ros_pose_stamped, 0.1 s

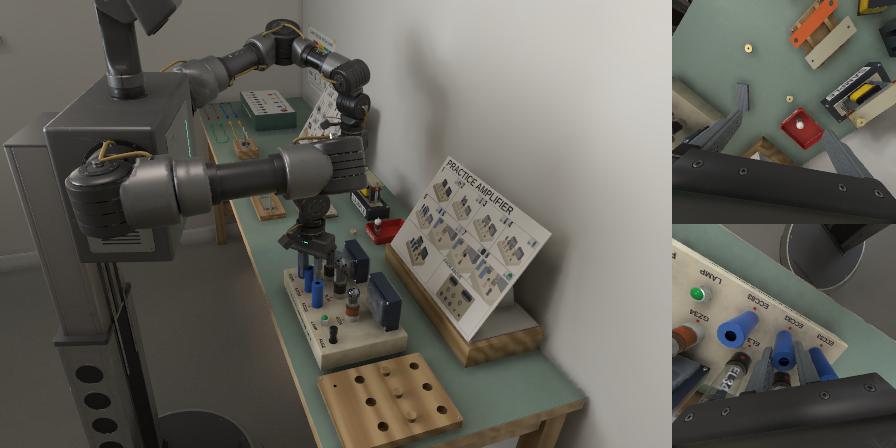R 402 41 107, 0 0 -100, -84 54 0, 28. L 532 385 223, 0 0 -100, 67 74 0, 110. Base. Camera 353 -997 871, 9 85 -51, 100 -8 3
right_pose: {position: {x: 0.4021, y: 0.0406, z: 0.1067}, orientation: {x: -0.481, y: 0.877, z: 0.000, w: 0.000}}
right_gripper: {position: 0.0275}
left_pose: {position: {x: 0.5321, y: 0.3853, z: 0.2230}, orientation: {x: -0.358, y: -0.934, z: 0.001, w: 0.002}}
left_gripper: {position: 0.1100}
base: {forward: 0.0000, left: 0.0000, turn_left: 0.000}

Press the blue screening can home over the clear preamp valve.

right_pose: {position: {x: 0.4022, y: 0.0398, z: 0.1066}, orientation: {x: -0.482, y: 0.876, z: -0.001, w: 0.001}}
right_gripper: {position: 0.0455}
left_pose: {position: {x: 0.5320, y: 0.3850, z: 0.2231}, orientation: {x: -0.358, y: -0.934, z: 0.002, w: 0.002}}
